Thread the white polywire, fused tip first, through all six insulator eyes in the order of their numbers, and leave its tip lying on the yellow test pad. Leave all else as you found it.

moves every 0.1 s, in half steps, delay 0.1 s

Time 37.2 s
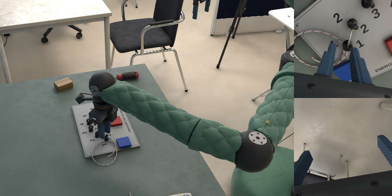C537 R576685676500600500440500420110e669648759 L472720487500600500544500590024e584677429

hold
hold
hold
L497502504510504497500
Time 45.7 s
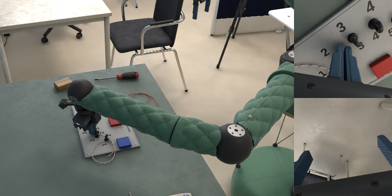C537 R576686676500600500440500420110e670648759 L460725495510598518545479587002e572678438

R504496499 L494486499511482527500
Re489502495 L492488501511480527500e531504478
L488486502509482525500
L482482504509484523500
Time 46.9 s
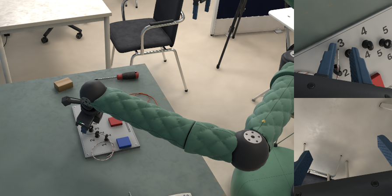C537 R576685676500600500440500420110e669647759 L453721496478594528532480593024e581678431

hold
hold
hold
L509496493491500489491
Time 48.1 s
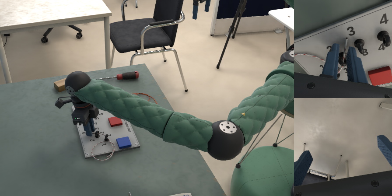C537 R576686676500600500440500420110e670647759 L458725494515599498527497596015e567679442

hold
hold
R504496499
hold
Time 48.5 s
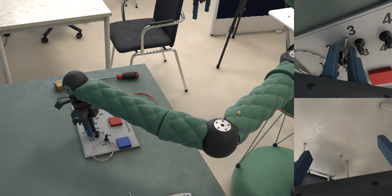C537 R576685676500600500440500420110e670647759 L459725494520598494527500596015e564680445

hold
L502498498
L502498498
hold
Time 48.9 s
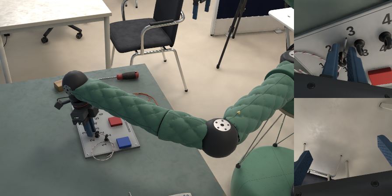C537 R576685676500600500440500420110e670647759 L459726494520598494527500596015e563680445

hold
L504498499497492492500
L504500498496486484485
L502500500
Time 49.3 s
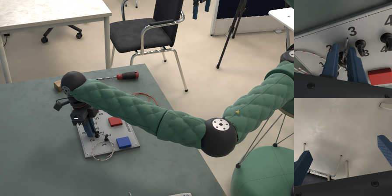C537 R576685676500600500440500420110e670647759 L459726494525597494523500597015e562680446

L502498502499498496500
hold
L504494499500502502500
L504492501503512508500
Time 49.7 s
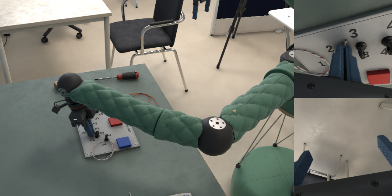C537 R575685676500600500440500420110e669647759 L459727493528596494521500598002e561680448

L506492503506524515500
L507492505508530517500
L506492503508530517500
L505492505508530517500
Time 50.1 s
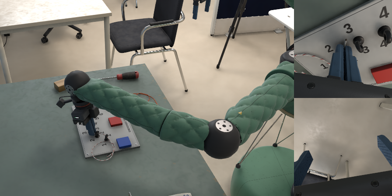C537 R576685676500600500440500420110e670647759 L460726494517598494539499592002e565680444

L505492505508530517500
L505492505510530519500
L506494503508526517500
L504494501505516509500
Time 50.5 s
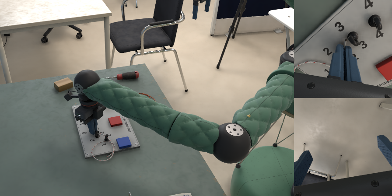C537 R576685676500600500440500420110e669647759 L460725495503600498558500581002e571678439

hold
R502498502
hold
hold
hold
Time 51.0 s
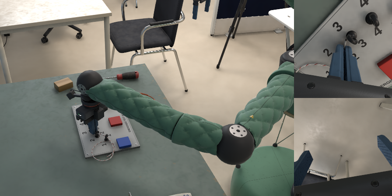C537 R576686676500600500440500420110e670647759 L460725495500600500562500578002e573678437

L504494501
hold
hold
hold
L504496503500510500500
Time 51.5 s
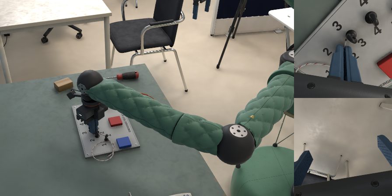C537 R576685676500600500440500420110e670647759 L460725495500600500562500578002e573678437

L505496505500518502500
L505496505500518502500
L502496504500518500500
L499496504500520500500
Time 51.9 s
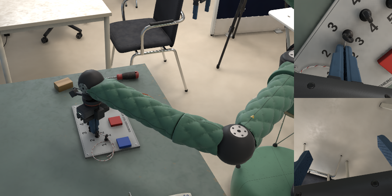C537 R576685676500600500440500420110e670647759 L461725496500600500571500570002e573678437

L495496507500520500500
L493496507500520500500
L493496507500520500500
hold
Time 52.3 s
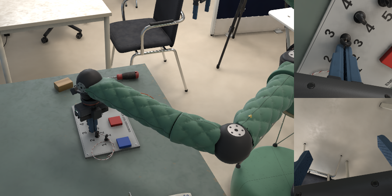C537 R576685676500600500440500420110e670647759 L459725497500600500581500559002e572678438

L500496502500504500526
hold
hold
hold
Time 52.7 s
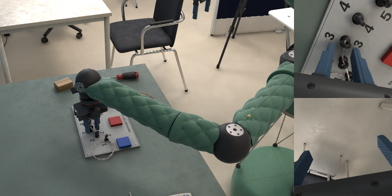C537 R576685676500600500440500420110e670647759 L459725498500600500583500555028e571678438

hold
hold
L495496511507500491500
L487498524512502482500
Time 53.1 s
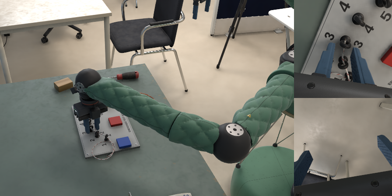C537 R576685676500600500440500420110e670647759 L459725498501600501583499556028e571678438

L483498528513502478500
L485496526513502478500
L494494515508502487500
hold
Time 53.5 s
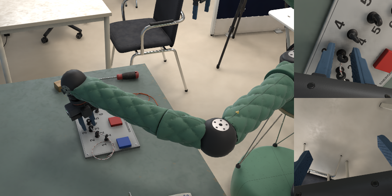C537 R575686676500600500440500420110e669647759 L455725504517598511582480553028e562680446

L504494499
R504496499
L502498502500500500472
hold
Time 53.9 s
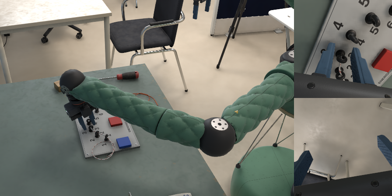C537 R576685676500600500440500420110e670647759 L455725504517598511582480553028e562680447

L502496500
R504498501
L502494500502498502500
L498492502507488507500
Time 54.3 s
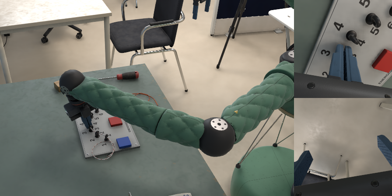C537 R576685676500600500440500420110e670647759 L455725504517598511582480553002e562680447

L497490504513478510500
L495490505516474512500
R502496500 L493490505516474514500
L491488507514476514500
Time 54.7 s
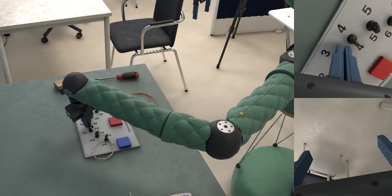C537 R576685676500600500440500420110e670647759 L453724505507597522574480564002e565679443

L489486507511480511500
L488488514509488507500
L486490514
L484490514
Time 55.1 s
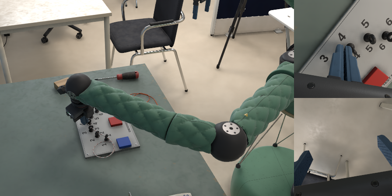C537 R576685676500600500440500420110e670647759 L450722507497595530568480571002e569679440

L486490514
L493492509
L500494502500500500522
hold
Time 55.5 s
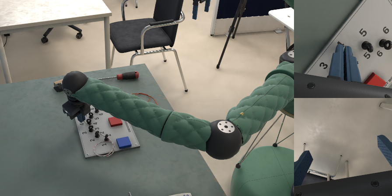C537 R575685676500600500440500420110e669647759 L447722509497595530568480571002e566679443

hold
hold
hold
hold
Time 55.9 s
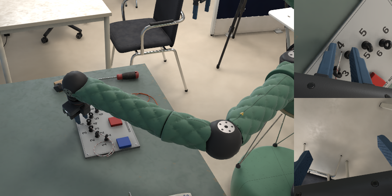C537 R576685676500600500440500420110e670647759 L447722509498595530568480571024e565679443

hold
hold
hold
L505496491487504496491
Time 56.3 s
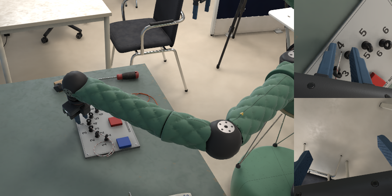C537 R576685676500600500440500420110e670647759 L447722509498595530568480571024e565679443

L508496481475508493500
L509496479469510492500
Re489504495 L511498478468510490500e468500532
L514504486468510490500
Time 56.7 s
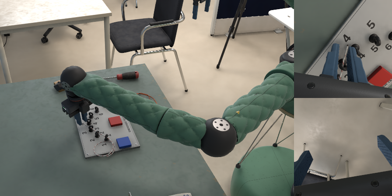C537 R575685676500600500440500420110e669647759 L449722505504599512571488570015e562680446

L517508494468510490500
L520514499468510490500
L520514499470510490500
L514506500481506494500
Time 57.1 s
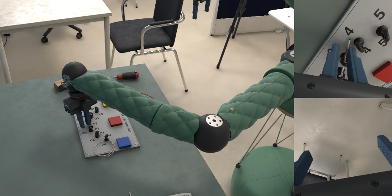C537 R576685676500600500440500420110e670647759 L452725503512599489575498566015e558680450

hold
hold
hold
hold
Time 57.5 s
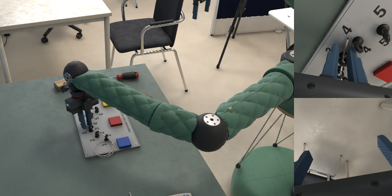C537 R576685676500600500440500420110e669647759 L453726503513598483577501564015e557680451

hold
L502498502
hold
hold
L502496500
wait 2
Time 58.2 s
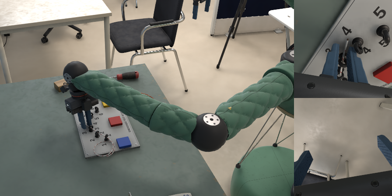C537 R576685676500600500440500420110e670647759 L453726504513598483576501564015e557680451

L504496501
L506498503502498500485
hold
hold
hold
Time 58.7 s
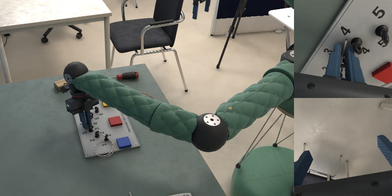C537 R576685676500600500440500420110e669647759 L453726504514598484576500565003e557680451

L504496499
L506494499509508505500
L508490499516516512500
L508490499518518514500
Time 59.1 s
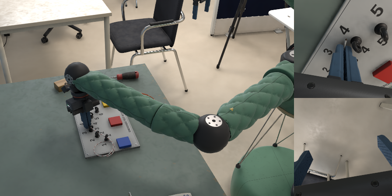C537 R575686676500600500440500420110e669647759 L453726504512598486577499563002e558680450

L508490501520518514500
L506492503520518512500
L504494501518518512500
L502494502511512509500
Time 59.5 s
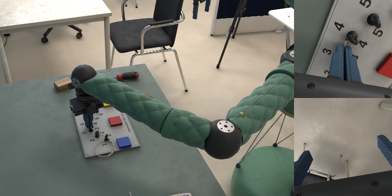C537 R576685676500600500440500420110e670647759 L455725504500600501586499550002e565679443

hold
hold
R504498501
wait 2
L504496503500508500500
